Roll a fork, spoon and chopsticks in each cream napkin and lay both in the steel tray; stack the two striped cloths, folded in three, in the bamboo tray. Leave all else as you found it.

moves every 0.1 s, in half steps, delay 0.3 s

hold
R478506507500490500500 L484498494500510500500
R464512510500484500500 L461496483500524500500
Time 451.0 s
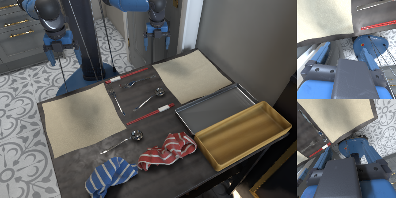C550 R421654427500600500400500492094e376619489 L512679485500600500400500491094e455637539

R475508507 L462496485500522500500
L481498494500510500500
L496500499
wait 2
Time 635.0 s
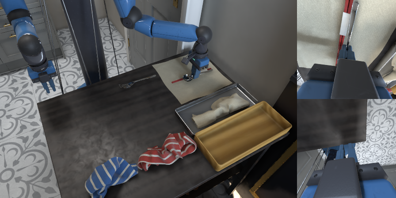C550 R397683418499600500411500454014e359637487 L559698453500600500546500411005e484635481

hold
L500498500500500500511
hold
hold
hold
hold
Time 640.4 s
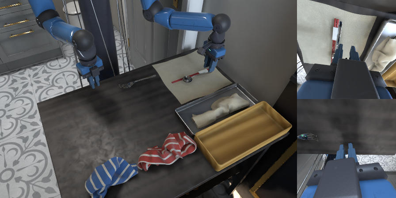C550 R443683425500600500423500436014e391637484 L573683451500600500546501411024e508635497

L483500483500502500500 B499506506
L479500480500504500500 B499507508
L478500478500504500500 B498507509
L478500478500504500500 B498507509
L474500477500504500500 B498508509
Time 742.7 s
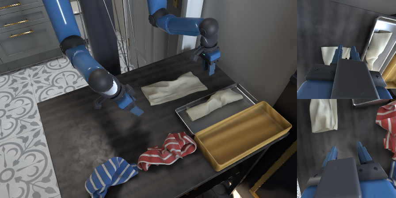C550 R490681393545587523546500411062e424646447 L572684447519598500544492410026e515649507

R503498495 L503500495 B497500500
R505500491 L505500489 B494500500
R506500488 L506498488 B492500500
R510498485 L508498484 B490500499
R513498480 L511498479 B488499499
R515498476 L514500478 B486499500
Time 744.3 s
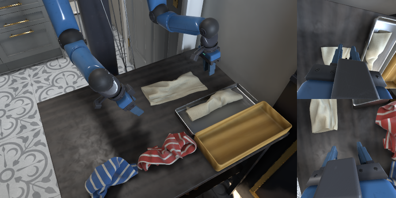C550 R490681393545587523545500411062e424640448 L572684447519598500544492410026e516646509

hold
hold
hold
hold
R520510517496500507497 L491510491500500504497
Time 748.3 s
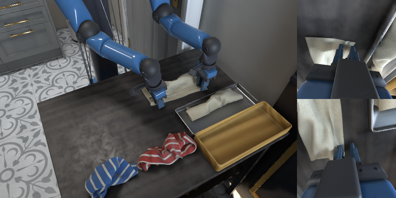C550 R514699410518598509546500411023e441636454 L564700436500600500546501411023e519642502

hold
hold
R500502500
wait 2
R500500500
R499502502
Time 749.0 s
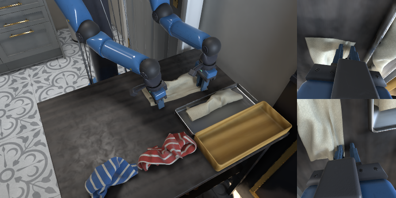C550 R514699410518598509546500411023e441636454 L564700436500600500546500411023e519642502

R501502498
R505502491
R507500486
R507500486
R507502486
R507502486
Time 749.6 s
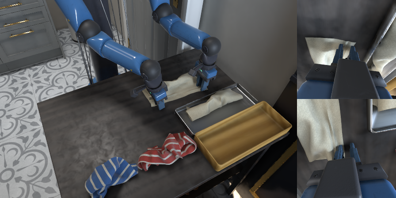C550 R515700409518598509546500411023e442635454 L564700436500600500546500411023e519642502

R505502485
R505502485
R505502489
hold
hold
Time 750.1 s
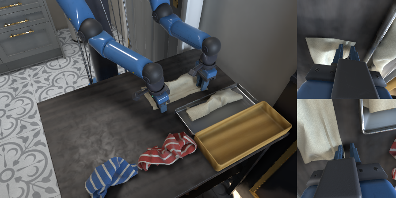C550 R517700405518598509546500411023e445632450 L564700436500600500546500411023e519642502

hold
R498490504
R495484509501500498500
R488484519
R484488523
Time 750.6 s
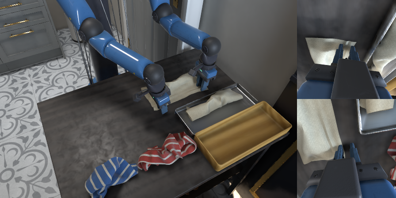C550 R517700404518598509545500411023e446630449 L564700436500600500546500411023e519642502

R487494520
R493498514
hold
hold
hold
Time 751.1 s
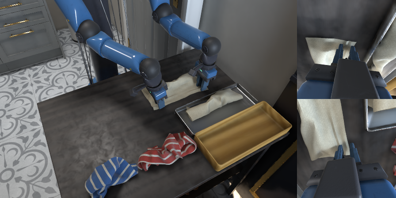C550 R514697409519598510545500411023e441635453 L564700436500600500546500411023e519642502

R498506504500502500500
R495512509
R495512509
R498506504
hold
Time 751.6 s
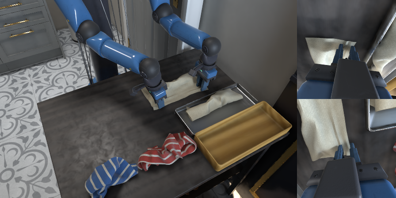C550 R514698410519598510545500411023e441635454 L564700436500600500546500411023e519642502

hold
hold
R500500500 L500500500
L500504500
R500502500 L500506500
L500506500
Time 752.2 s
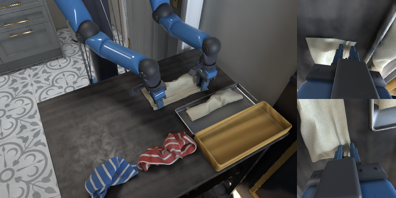C550 R513699410519598510545500411023e440636455 L564700436500600500546500411023e519642502

R502502501 L499506502
L499508502
R500502500499500502497 L499508502500500500497
R500504500 L499506502
hold
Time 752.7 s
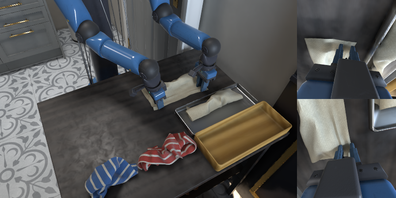C550 R513700410519598510545500411023e440636455 L564701436500600500546500411023e519642502

R502502501
R502504501 L499508502502500501497
R502504501500500500497
L499506502
hold
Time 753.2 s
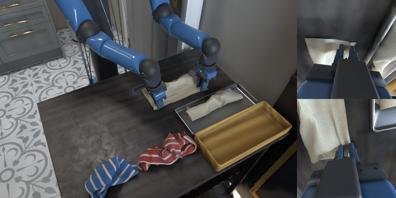C550 R514700410518598509545500411020e441636455 L564701436500600500546500411017e519642502

R500506500501500498497 L499508502500500500497
hold
hold
R500504500
R500506500502500501497 L499506502502500501497
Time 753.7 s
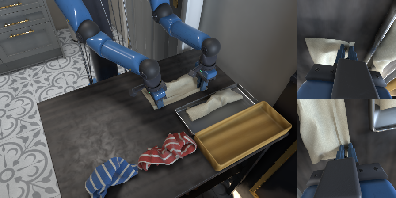C550 R514700410519598509545500411014e441636455 L564701436500600499546499411015e519642502

hold
L499508502502500501497
hold
R500504500500500500497
R500504500500500500507
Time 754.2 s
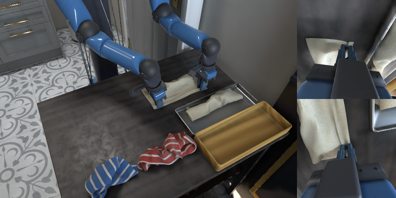C550 R514700410519598509545500411011e441636454 L564701436500600500546500411008e519642502

R500506500
hold
R499506502499500502497 L499506502502500501497
R500506500499500502497
L499508502
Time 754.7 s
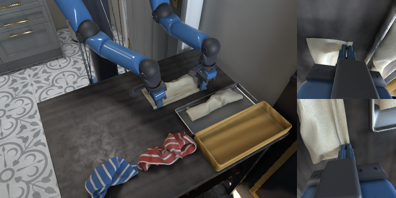C550 R514700410519598509545500411008e441636455 L564701436500600500546500411008e519642502

hold
R499504502502500501505 L499508502500500500505
hold
R500506500500500500497 L499508502502500501497
L499508502502500501497
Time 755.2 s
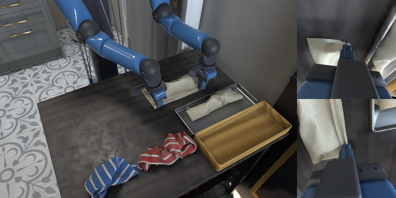C550 R514700410519598509545499411004e441636455 L564701436500600500546500411002e519642502

hold
R500506500502500501507
hold
R500506500500500500507
hold
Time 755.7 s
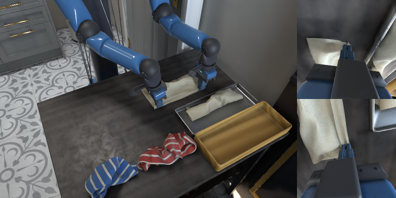C550 R514700410519598509545499411002e441636455 L564701436501600500546500411002e519642502

L499508502500500500507
R500504500
hold
hold
hold
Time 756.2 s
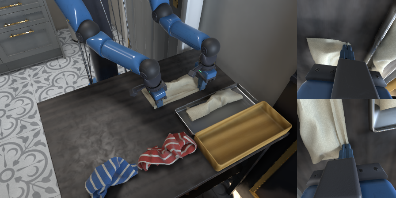C550 R514700410519598509545500410002e441636455 L564701436501600500546499411002e519642502

hold
R495488504498500499500 L496490507499500502500
R493472510496500498500 L495474511496500500500
R495464511497500496500 L496464512
R495466509497500496500 L495466511496500498500
R496478507496500498500 L497476505
R498488504 L499488502498500499500
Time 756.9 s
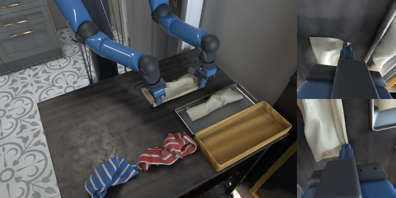C550 R513696412520598507544498410002e439638456 L564697437501600498546498411002e518643504

hold
hold
hold
hold
R488474519495500497500 L491476518495500497500
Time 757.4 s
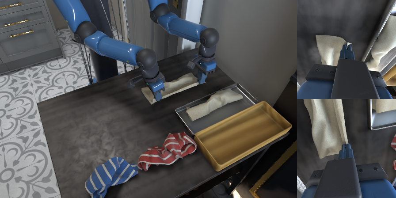C550 R513692413521598506544496411002e437639458 L563693439502600496546496411002e517644506

R479450537491502495500 L484452532491500495500
R472444546488502496500 L479446541489500495500
R473448549490502497500 L477450545491500495500
R471458553493502496500 L476460548494500495500
R471468557495500497500 L475470553496500495500
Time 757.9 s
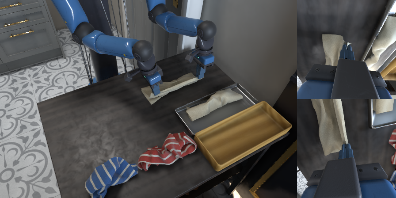C550 R511687416523597502544492410002e433642462 L561688442503600492545492411002e514646511

R466476561 L474478556496500498500
R466482566498500499500 L470482559
R466492568500500500500 L468492562
R464504567 L468502562502500501500
R466512566504500502500 L469512561504500502500
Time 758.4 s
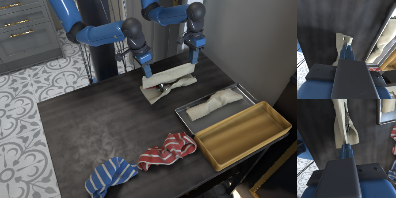C550 R501675433526596495542484411002e423647473 L553677457507599485545484412002e506650523

R467520564505500503500 L472518560505500503500
R470528559507498504500 L475526554507500504500
R474534552509498505500 L475532548507500504500
R476540544509498505500 L478536543508500502500
R477542540509498505500 L481538537510500503500
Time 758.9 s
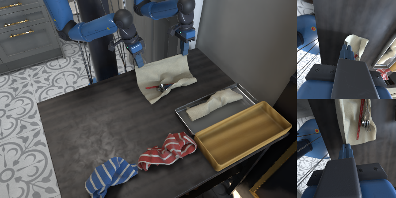C550 R492678451525597497542486410002e411650482 L545679474506599488545487412002e495651537

R483542534507498504500 L487538529509500505500
R487540525506498505500 L491538522507500504500
R491538518506498505500 L491536518507500504500
R493536514507498504500 L493532514507500504500
R495530509505498503500 L496528512
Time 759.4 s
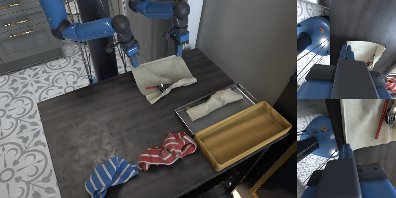C550 R486689463521598504544494411002e402651486 L540689484502600495545495411002e488650545

R495524506 L497524510502500501500
R495520504 L496520507
R496516503 L497514505
R497510501 L498510504
hold
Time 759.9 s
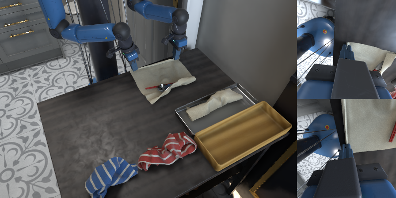C550 R485697466519598509546499411002e400651486 L538698487499600500545500411002e486650547

R500502500
hold
hold
hold
R500500500502500501512 L500506500501500498512
R500502500 L500508500
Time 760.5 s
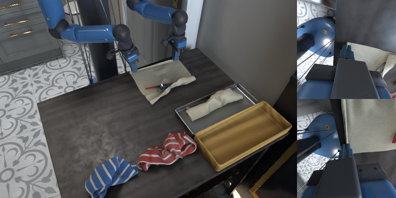C550 R485699466519598509546499411002e399651487 L538699488500600500545500411002e486649548

hold
hold
hold
R499498502 L499500502
R493498514 L495500511
R487496525 L489496521
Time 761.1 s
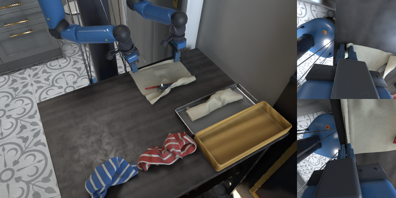C550 R485699466518598510546500411014e399651487 L538700488500600500545500411014e486649548

R492480516 L491478518
R498464504 L496464507
R501474498 L500474500
hold
hold
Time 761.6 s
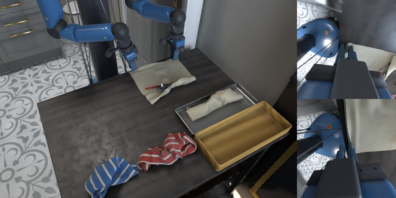C550 R483697469518598509546500411014e397651487 L536698491500600500545500411014e483649551

hold
R500498500
R503496495500502500504 L503496495500500500504
R519486463 L517486471
R535478428500500500508 L532476447502500501508
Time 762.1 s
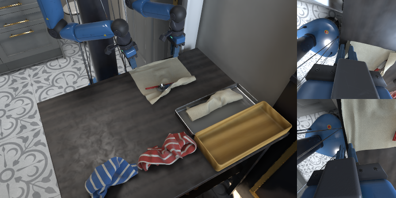C550 R483694469518598510546500411014e397651487 L536695491500600500545500411014e484649550

R542476414 L538476434
R541480415 L538480434502500501500
R538488421 L536488438502500501500
R536494424 L535496439504500502500
R535500428 L534504441505500503500
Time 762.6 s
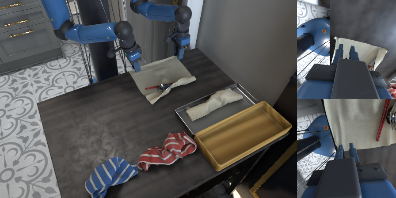C550 R489690457518598510545500411022e408651483 L542691481500600501545501411022e492651541

R534506430 L534510441505500503500
R534508430 L534510446504500502500
R534506430 L529508452504500502500
R531506435 L518506469
R526504444 L509502482
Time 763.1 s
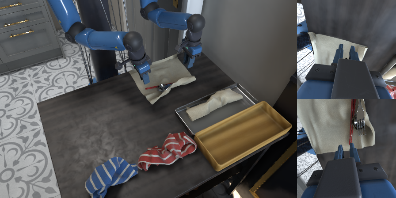C550 R499689436518598510545501411022e423647472 L552691464498600505545505411022e506650524

R517502462 L504500493
R508500479
hold
hold
hold
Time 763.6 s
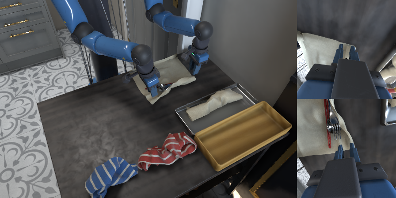C550 R507691419518598510545501411022e433642462 L556692457497600507545507411022e511648516

R502500501 L497512501502500501500
L496524500
L496526500501500503500
L496522500
L498514499
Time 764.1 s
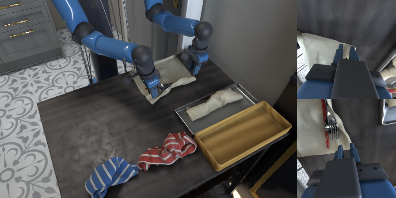C550 R507691418518598510545500411022e434641461 L556693457497600507545508411022e511648516

L498508499
hold
hold
hold
hold
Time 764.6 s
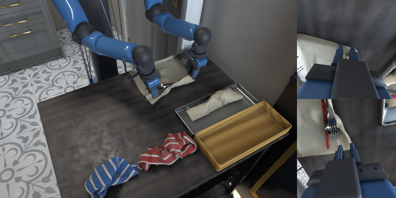C550 R507691419518598510545500411022e434641461 L555699456496600507545509411022e511648516

hold
L500502500
hold
L500502500
L500502500
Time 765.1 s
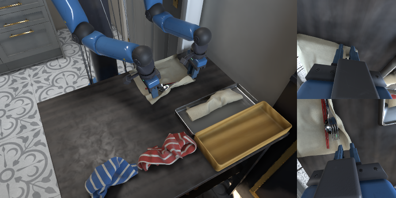C550 R507691419518598510545500411022e434641461 L555699456496600507545509411022e511648516

L500504500
L503504495
L507502490
L509502487
L510502485
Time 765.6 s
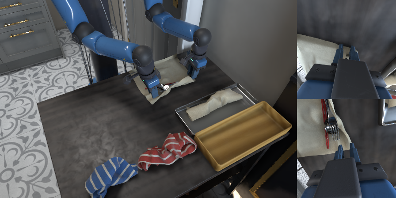C550 R507691419518598510545500411022e434641461 L555700456496600508545509411022e511648516

L508502484
L508502484
L510502485
L509502487
L505502491
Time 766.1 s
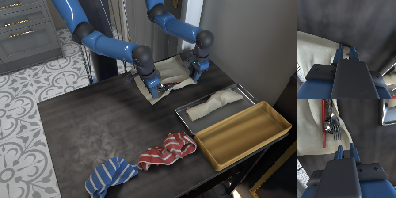C550 R507691419518598509545500411022e434641461 L558700452496600507545509411022e513647513

hold
hold
hold
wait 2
R501510498 L502496496499498497500
R504520497501500498500 L505490491496498495500
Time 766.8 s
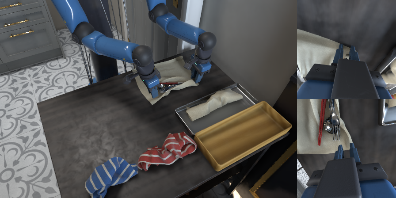C550 R507691419518598510545500411022e434641461 L559700450496600507545509411022e515646510

R503524499 L506490483492500494500
R501524498 L506496480491500495500
R500522500 L505502487493500496500
R501518498 L505504491
R500512500 L502504496
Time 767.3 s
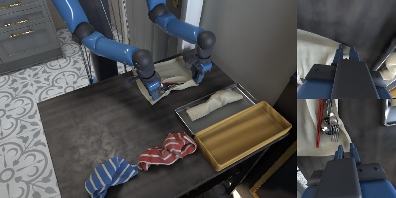C550 R508695418519598510545500411022e434641461 L560699447499600503546503411022e515646510

hold
R500502500 L500502500
hold
hold
hold
